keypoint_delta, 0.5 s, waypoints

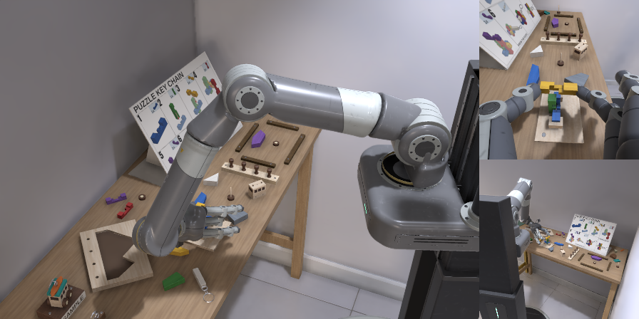R -98 1074 1192, 34 46 82, 92 0 -39, 55, tips 0 -41 176, 30 94 176, 0 37 178, -30 96 176. Base. Camera 1164, 0 60 80, 100 0 0

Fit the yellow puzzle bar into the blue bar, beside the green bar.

R499519501511502493484501507t500508499i500500499m500488498 B500500500
